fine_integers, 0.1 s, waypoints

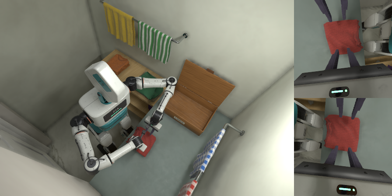R 389 -4 926, -10 16 -98, 99 14 -8, 41. L 365 131 925, -4 -22 -98, -99 -15 7, 34. Base. Camera 658 -278 2303, -33 39 -86, 71 70 5
38881,-434,92567,-19410,-22286,-823,4131,36499,13061,92484,22386,-19156,1633,3443,0,0,0

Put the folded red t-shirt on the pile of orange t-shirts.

40352,-66,92049,-19487,-22093,-794,4259,37828,13080,91975,22261,-19278,1679,4143,0,2,-1
